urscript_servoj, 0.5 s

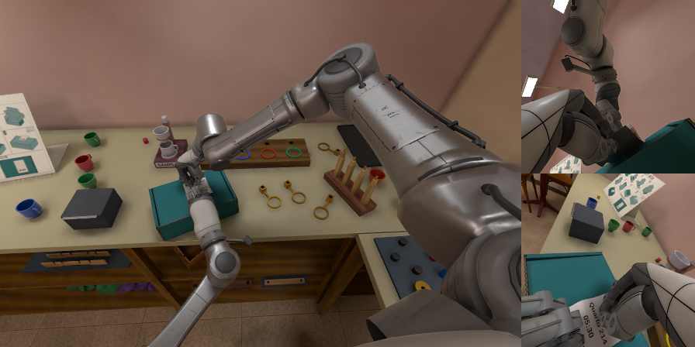R joints 85 38 -106 94 68 -30 46, 674 -22 95, -14 -4 -99, 71 69 -13, 0, tips 18 48 130, 24 59 133, 6 60 132, -11 63 130. L joints 15 5 -52 81 -91 -61 101, 610 -29 110, 90 8 -44, -43 -4 -90, 0, tips 18 -44 134, 25 -56 136, 6 -57 135, -11 -50 131. Torso joints 772. Base. Head -22 46. Camera 129 -30 672, 64 -26 -72, -37 -93 0
servoj([1.4897, 0.6622, -1.8505, 1.6382, 1.1816, -0.5197, 0.8078]) # right
rq_move(255) # right
set_thumb([0.018, 0.048, 0.130]) # right
set_index([0.024, 0.059, 0.133]) # right
set_middle([0.006, 0.060, 0.132]) # right
set_ring([-0.011, 0.063, 0.130]) # right
servoj([0.2624, 0.0825, -0.9097, 1.4127, -1.5833, -1.0701, 1.7669]) # left
rq_move(255) # left
set_thumb([0.018, -0.044, 0.134]) # left
set_index([0.025, -0.056, 0.136]) # left
set_middle([0.006, -0.057, 0.135]) # left
set_ring([-0.011, -0.050, 0.131]) # left
set_torso([0.772])
set_base([0.000, 0.000, 0.0000])
set_head([-0.3836, 0.8019])

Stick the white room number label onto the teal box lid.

servoj([1.4801, 0.6564, -1.8563, 1.6263, 1.1990, -0.5134, 0.7951]) # right
rq_move(205) # right
set_thumb([0.016, 0.033, 0.135]) # right
set_index([0.026, 0.070, 0.137]) # right
set_middle([0.006, 0.070, 0.137]) # right
set_ring([-0.011, 0.067, 0.132]) # right
servoj([0.2697, 0.0811, -0.9052, 1.4048, -1.5792, -1.0661, 1.7683]) # left
rq_move(252) # left
set_thumb([0.017, -0.040, 0.133]) # left
set_index([0.025, -0.058, 0.135]) # left
set_middle([0.006, -0.061, 0.135]) # left
set_ring([-0.011, -0.054, 0.131]) # left
set_base([0.000, 0.000, -0.0007])
